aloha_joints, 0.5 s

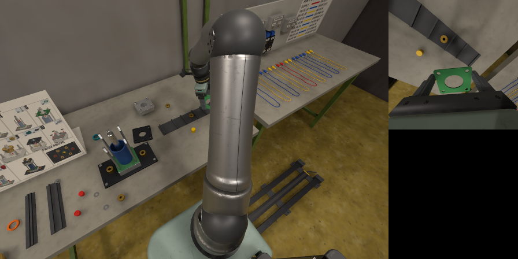R joints 35 29 12 99 -21 53 -54, 495 -268 131, -7 -18 -98, 68 -73 9, 89. Torso joints 533. Base. Camera -3 110 678, 53 -33 -78, -53 -85 0
[0.607, 0.501, 0.205, 1.734, -0.369, 0.933, -0.946, 0.81, 0.533, 0.000, 0.000, 0.000]

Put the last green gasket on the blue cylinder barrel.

[0.422, 0.377, 0.221, 1.772, -0.287, 1.122, -0.605, 0.72, 0.533, 0.000, 0.000, 0.000]
